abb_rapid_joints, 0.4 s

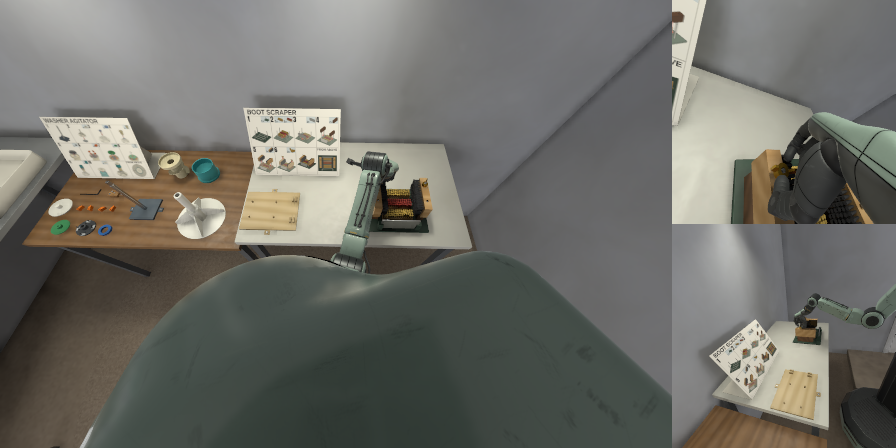R joints 50 23 87 -13 -75 19, 476 -510 135, -2 -1 -100, 35 -94 0, 15, tips 22 32 129, 23 78 130, 8 53 77, -13 51 68. Torso joints 724. Base. Camera 83 -35 890, 39 -25 -89, -55 -83 0
MoveAbsJ [49.7,22.6,87.4,-13.0,-75.4,18.8], vmax, fine, tool0;
g_MoveTo 14.6;
Set_thumb [21.6,31.7,128.7];
Set_index [23.4,77.5,130.0];
Set_middle [8.1,53.1,77.0];
Set_ring [-13.4,51.5,68.0];
Set_torso [724.4];
Set_base [0.0,0.0,0.0];

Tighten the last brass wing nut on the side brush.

MoveAbsJ [49.9,23.8,87.5,-12.4,-76.3,18.7], vmax, fine, tool0;
g_MoveTo 38.4;
Set_thumb [18.0,14.6,141.9];
Set_index [19.6,94.4,139.3];
Set_middle [8.1,52.8,88.6];
Set_ring [-13.4,48.9,78.8];
